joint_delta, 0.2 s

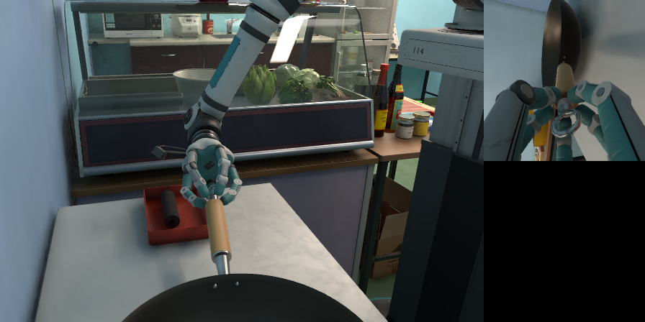R joints 29 81 70 76 80 73, 663 -59 125, 35 90 -27, -72 7 -69, 25, tips 0 -20 147, 19 -7 146, 12 17 147, -12 17 147, -20 -6 147. Torso joints 862. Base. Camera 965 550 480, -47 -79 -38, -86 50 2

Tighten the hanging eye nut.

R500497503497497230499t500500500i500500500m500501500r500500500l501500499 B500500500
